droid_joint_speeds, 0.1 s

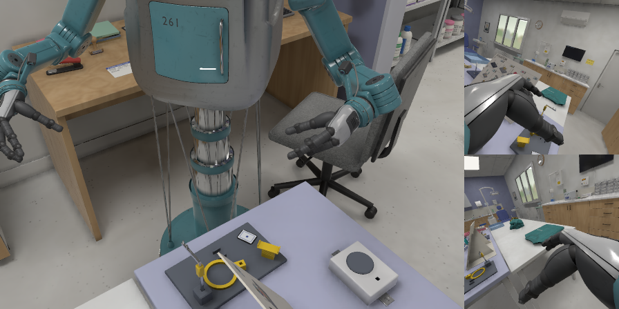R joints -9 35 10 114 77 -49 21, 426 -255 1025, 16 81 -57, 99 -15 6, 96, tips 15 -12 123, 21 106 124, 4 106 125. L joints -20 23 34 121 94 -60 9, 363 302 1081, 26 -88 -40, -96 -21 -16, 61, tips 15 7 124, 15 -95 126, 6 -43 74. Torso joints 420. Base. Camera 1041 377 1594, -75 -22 -63, -27 96 -1

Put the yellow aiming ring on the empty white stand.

[-0.01, 0.00, 0.01, 0.00, 0.01, 0.00, -0.01, 0.00, 0.000, 0.000, 0.000, 0.000, 0.000, 0.000, 0.000, 0.000, 0.000, 0.23, 0.28, -0.65, 0.42, -1.72, 0.23, 1.23, 0.51, 0.001, -0.060, 0.005, 0.000, 0.036, 0.010, 0.000, 0.000, 0.000, 0.000, 0.000, 0.000, 0.00]
